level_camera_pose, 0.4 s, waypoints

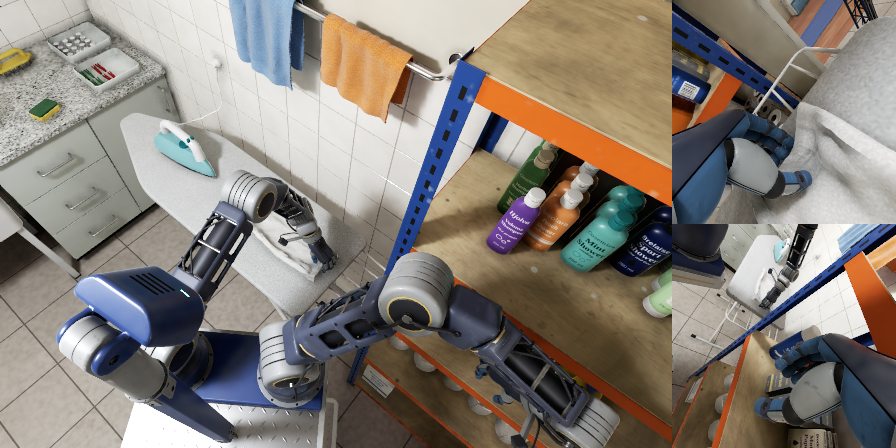R 358 857 175, 0 100 0, -44 0 90, 37, tips 12 14 105, 18 64 105, 3 65 105, -11 64 102. L 16 1214 621, 0 100 0, -73 0 68, 27, tips 12 -18 105, 18 -60 106, 4 -56 105, -11 -55 102. Camera 2106, 5 84 54, 100 -6 0
R590714294500600500456500590037t500500500i500500500m500500500r500500500 L504803405500600500427500568027t500500500i500500500m500500500r500500500

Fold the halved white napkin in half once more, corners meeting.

Rm500501500 L503805405500600500427500568010t500492500i500511499m500509500r500508500
